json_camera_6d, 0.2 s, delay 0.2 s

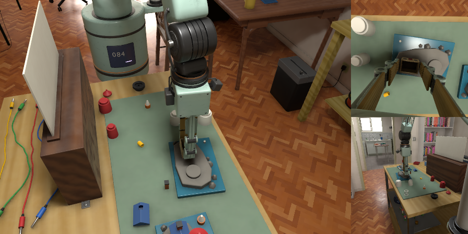R 35 78 807, 0 72 69, 15 68 -71, 63. Camera 696, 0 -72 -69
{"arm": {"position": [0.035, 0.078, 0.807], "rotation": [0.989, -0.106, 0.106, 0.149, 0.683, -0.715], "gripper": 0.063}}

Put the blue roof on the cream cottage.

{"arm": {"position": [0.010, 0.080, 0.755], "rotation": [0.990, -0.101, 0.098, 0.141, 0.687, -0.713], "gripper": 0.076}}
